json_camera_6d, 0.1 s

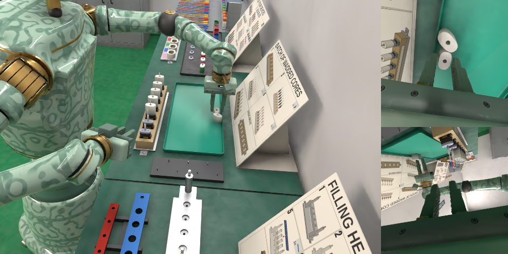R -168 15 815, 30 -26 92, -94 -25 23, 18. L 100 -71 1156, -5 80 60, -100 -7 1, 26. Base. Camera 678, 5 -80 -60
{"right": {"position": [-0.168, 0.015, 0.815], "rotation": [-0.165, 0.932, 0.322, -0.941, -0.247, 0.233], "gripper": 0.018}, "left": {"position": [0.100, -0.071, 1.156], "rotation": [-0.052, 0.597, -0.801, -0.997, -0.074, 0.009], "gripper": 0.026}, "base": [0.000, 0.000, 0.000]}

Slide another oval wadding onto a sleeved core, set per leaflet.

{"right": {"position": [-0.168, 0.015, 0.815], "rotation": [-0.165, 0.932, 0.322, -0.941, -0.247, 0.233], "gripper": 0.018}, "left": {"position": [0.100, -0.062, 1.163], "rotation": [-0.052, 0.597, -0.800, -0.997, -0.075, 0.009], "gripper": 0.023}, "base": [0.000, 0.000, 0.000]}
